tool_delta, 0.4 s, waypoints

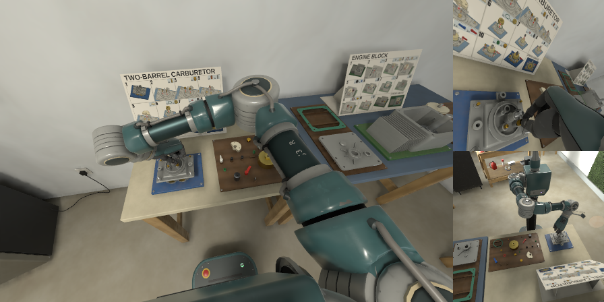R -181 445 302, 12 99 -3, 49 -3 87, 0, tips 15 43 124, 17 53 126, 6 44 72, -10 40 64, -21 39 57. Base. Head -10 52. Camera 554, 0 79 61, 100 0 0

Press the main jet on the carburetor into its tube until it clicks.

R501499513t500507498i500493498m500500497r500501498l500501498 B500500500
